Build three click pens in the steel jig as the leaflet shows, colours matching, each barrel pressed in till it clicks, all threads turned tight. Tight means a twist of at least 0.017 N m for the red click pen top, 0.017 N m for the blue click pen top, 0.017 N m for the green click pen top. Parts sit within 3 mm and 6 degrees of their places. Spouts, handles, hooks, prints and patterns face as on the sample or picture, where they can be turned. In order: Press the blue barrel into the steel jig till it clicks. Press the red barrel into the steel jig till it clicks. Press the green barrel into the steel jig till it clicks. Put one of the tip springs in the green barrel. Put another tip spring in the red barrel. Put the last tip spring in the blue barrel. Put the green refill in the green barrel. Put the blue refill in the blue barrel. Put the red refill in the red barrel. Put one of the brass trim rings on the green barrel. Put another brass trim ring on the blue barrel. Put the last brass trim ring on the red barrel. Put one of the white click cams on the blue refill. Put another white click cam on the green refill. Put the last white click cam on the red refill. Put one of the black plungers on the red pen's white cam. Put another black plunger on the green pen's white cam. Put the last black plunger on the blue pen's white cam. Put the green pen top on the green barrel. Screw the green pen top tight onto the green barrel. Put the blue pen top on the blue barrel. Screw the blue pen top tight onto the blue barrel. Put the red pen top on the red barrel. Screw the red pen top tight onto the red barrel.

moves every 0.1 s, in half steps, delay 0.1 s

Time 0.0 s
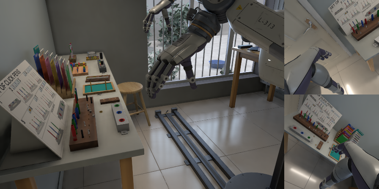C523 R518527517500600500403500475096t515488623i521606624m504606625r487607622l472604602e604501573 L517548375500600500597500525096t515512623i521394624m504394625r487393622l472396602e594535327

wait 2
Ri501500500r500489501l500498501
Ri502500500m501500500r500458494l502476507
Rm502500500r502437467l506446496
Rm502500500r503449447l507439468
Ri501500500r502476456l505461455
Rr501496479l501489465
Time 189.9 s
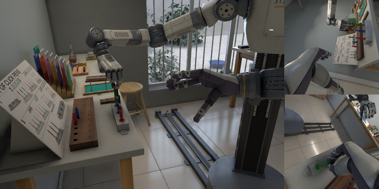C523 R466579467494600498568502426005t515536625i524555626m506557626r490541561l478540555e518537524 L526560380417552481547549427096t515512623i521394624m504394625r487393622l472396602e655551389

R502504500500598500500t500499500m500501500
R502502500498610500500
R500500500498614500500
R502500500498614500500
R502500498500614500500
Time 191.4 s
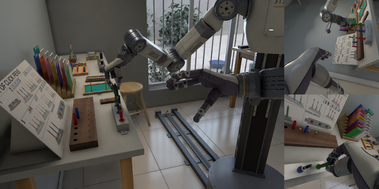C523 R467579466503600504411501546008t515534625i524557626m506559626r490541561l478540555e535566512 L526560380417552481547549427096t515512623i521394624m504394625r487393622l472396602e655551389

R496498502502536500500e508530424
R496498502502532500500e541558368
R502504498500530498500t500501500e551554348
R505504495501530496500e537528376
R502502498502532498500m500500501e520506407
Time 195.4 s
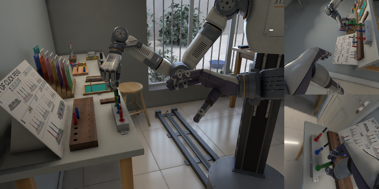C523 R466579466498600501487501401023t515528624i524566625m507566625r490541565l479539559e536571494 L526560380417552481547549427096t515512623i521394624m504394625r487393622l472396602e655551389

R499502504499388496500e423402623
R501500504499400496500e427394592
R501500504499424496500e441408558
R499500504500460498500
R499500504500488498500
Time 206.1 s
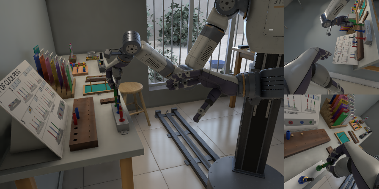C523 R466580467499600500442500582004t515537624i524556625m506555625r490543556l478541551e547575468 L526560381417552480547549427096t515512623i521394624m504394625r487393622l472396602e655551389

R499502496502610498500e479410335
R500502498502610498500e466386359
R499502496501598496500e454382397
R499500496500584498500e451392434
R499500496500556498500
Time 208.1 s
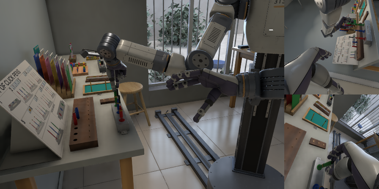C523 R466580466500600500495500600023t515528624i524566625m506566625r490541561l479539556e546552433 L526560380417552481547549427096t515512623i521394624m504394625r487393622l472396602e655551389

R502500502500392500500r500499503
R502500500500394502500l500500502
R502500502500394502500r500500502
R500500502502394500500r500501502l501500502e518546548
R500500502502394500500
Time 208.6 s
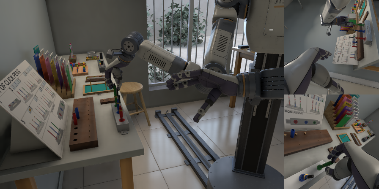C523 R466580466500600500412500548023t515528624i524566625m506566625r490539565l478539559e561567440 L526560380417552481547549427096t515512623i521394624m504394625r487393622l472396602e655551389

R500500502500394500500
R500500502498394500500
R500500500498394498500
R500500500500402498500
R500502502500420498500
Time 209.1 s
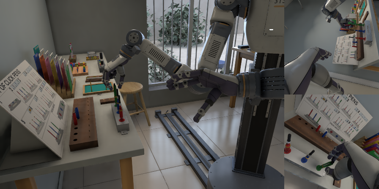C523 R466580466500600501408500462023t515528624i524566625m506566625r490540566l479539559e553574457 L526560381417552481547549427096t515512623i521394624m504394625r487393622l472396602e655551389

R500502502498450498500
hold
hold
hold
hold
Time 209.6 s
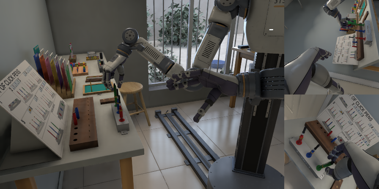C523 R467580467500600500418500442023t515528624i524566625m506566625r490540566l479539559e549574462 L526560380417552481547549427096t515512623i521394624m504394625r487393622l472396602e655551389

Rt500504500i500497500m500496500
hold
Rt500504500i500497500m500496500
Rt500504500i500497500m500496500
Ri500497500m500496500
Rt500503500i500497500m500496500
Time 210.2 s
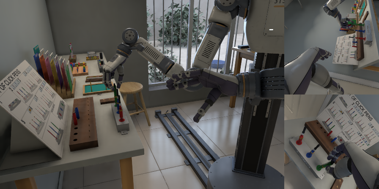C523 R466580467500600500418500443013t515533624i524562625m506561625r490540566l479539559e549574462 L526560381417552481547549427096t515512623i521394624m504394625r487393622l472396602e655551389

Rt500504500i500496500m500497500
hold
Rt500501499i499501500
Rt500505498i499500499m500497498r500500498l500500498
R500500500500504500500t500503499i499501500m500498499r500500497
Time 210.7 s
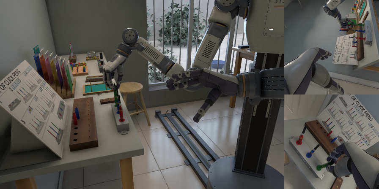C523 R466580467500600500418500443008t516535624i524558625m506558625r490540566l479539559e549574462 L526560381417552481547549427096t515512623i521394624m504394625r487393622l472396602e655551389

R500500500500522500500t500504499i500499500m500497499l500500497
R500500498500546500500r500500497
R502500498500578500500t500504499r500500497l501501498
R502500498502602500500t500505499i500499500l501501498
R500500498502614500500t500506498i500498499m499496498r500501497l500501498
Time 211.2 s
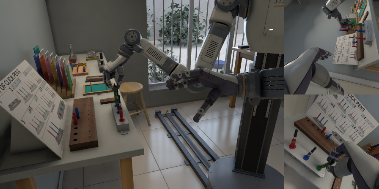C523 R466580467501600500405500469006t516536624i523558625m507558625r490540562l479540556e554574456 L526560381417552481547549427096t515512623i521394624m504394625r487393622l472396602e655551389

R498500498502616500500t500507498l500500498
R498500498502618500500t500508498i500497499m500495498r500501497l500500498
R498500500502618500500t500508497m500495498l500501498
R498500500502618500500t500508497m500494498r500501498l500501498
R498500500502616500500t500509497i499497499
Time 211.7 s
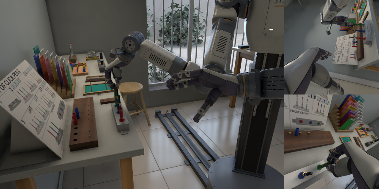C523 R466580466501600499429501571004t516538624i524557624m506557625r490541558l478541552e558561435 L526560381417552481547549427096t515512623i521394624m504394625r487393622l472396602e655551389

R498500500502616500500r500501499l500501499
R498500500502616500500
R498500500502604500500
R500500502502586498500r499501499
R500500502500554498500e458462503
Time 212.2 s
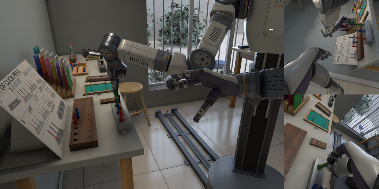C523 R466580466500600500517500599004t516538624i523557624m506557625r490542557l478542551e542547432 L526560381417552481547549427096t515512623i521394624m504394625r487393622l472396602e655551389

hold
Rt499507498i500498500
Rt499505499i500499500m500495498
hold
R500500500500498500500t499503499m500498499
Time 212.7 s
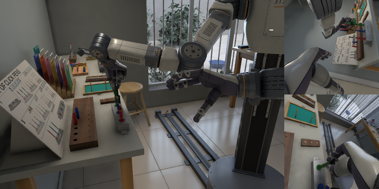C523 R466580467500600500533500595004t516537624i524557625m506557625r490543556l478542551e540545432 L526560381417552481547549427096t515512623i521394624m504394625r487393622l472396602e655551389

R500500500500496500500t500501500i500500499m499500500e505494493
R500500498500494500500t500498500i500502500m500502500e507494491
R500500498500492500500t500496499i500505500m500504500e507498493
R500500498500484500500t500493500i500508501m500508500r500499502l500499501e513508494
R500500500500476500500t500493500i500508501m500508500r501497503l501498505
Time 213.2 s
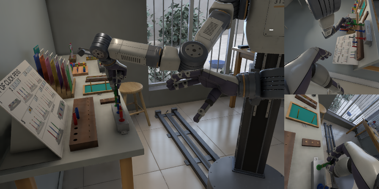C523 R466580466500600500528500596010t516535624i524560624m506560625r490543556l478542551e541544431 L526560381417552481547549427096t515512623i521394624m504394625r487393622l472396602e655551389

R500502500500452502500t499495501i500504501m500505500r500498506l500499503
R500500500500422502500m500501500r500499504l501498505
R502500500500398500500l501499504
R502498500500388500500r500500502
R502500500500386500500r500500502
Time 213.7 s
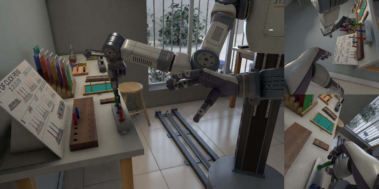C523 R466580466500600499469501595022t515528625i524566626m506566625r490540562l479539558e555554429 L526560380417552481547549427096t515512623i521394624m504394625r487393622l472396602e655551389

R502502502500388500500r500500502l500500502
R502502502502388500500r500500502
R502500502500386502500r500500502e506546546
R500500500500386502500r500500502
R500500502500388500500
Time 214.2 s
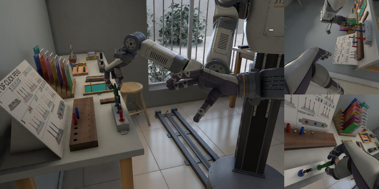C523 R467580466500600500404500527022t515528625i524566626m506566625r490540565l478539560e560565438 L526560380417552481547549427096t515512623i521394624m504394625r487393622l472396602e655551389

R500500502500386500500
R500500502498386498500
R500502502498386498500
R500502502498386498500
R500502502498396498500
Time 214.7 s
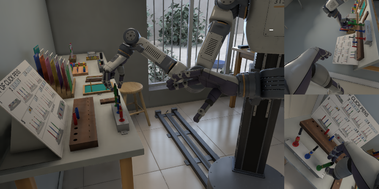C523 R467580467499600501424500436022t515528625i524566626m506566625r490540566l478539560e546571458 L526560381417552481547549427096t515512623i521394624m504394625r487393622l472396602e655551389

R498500502500414498500e446496586
R498500502500428498500e461506618
R500500502500432498500e466504644
R502502504499418496500e456482661
R502502504499404496500e442450649
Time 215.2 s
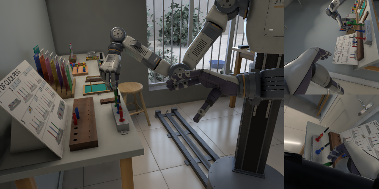C523 R466580467498600501478501402022t515528625i524566626m506566625r490540566l478539560e537571480 L526560380417552481547549427096t515512623i521394624m504394625r487393622l472396602e655551389

R501502504499402496500e437430621
R500502502498418496500e444428582
R500502502500450498500
R500500502500480498500
hold
